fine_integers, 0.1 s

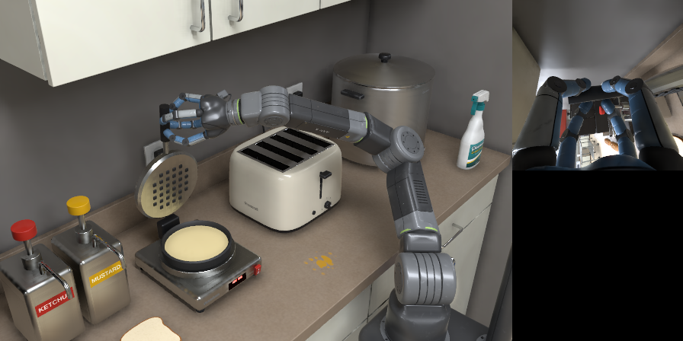R 274 -565 399, 57 -79 -21, 39 49 -78, 32, tips 0 -25 146, 20 0 145, -3 23 145, -24 1 145. Camera 978 410 942, -62 -61 -50, -70 72 -1
27352,-56516,39859,180,19903,-12941,3177,0,-2509,14643,2050,-42,14479,-273,2269,14513,-2363,76,14542

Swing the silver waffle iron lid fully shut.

27873,-50674,38571,-819,21148,-13658,1609,0,-1663,14306,1610,281,14303,350,1603,14216,-1597,-288,14251
